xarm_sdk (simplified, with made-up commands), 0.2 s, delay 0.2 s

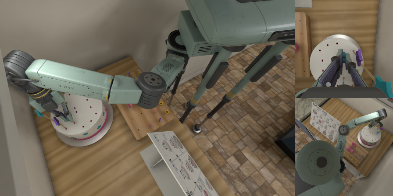R 745 254 1040, -8 20 -98, 92 39 0, 5. Base. Camera 473 509 1591, -8 -46 -88, -99 16 1
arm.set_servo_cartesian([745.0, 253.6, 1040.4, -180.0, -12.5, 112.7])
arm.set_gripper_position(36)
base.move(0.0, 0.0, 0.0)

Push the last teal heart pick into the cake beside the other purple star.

arm.set_servo_cartesian([744.9, 253.7, 1029.5, -180.0, -12.4, 112.7])
arm.set_gripper_position(0)
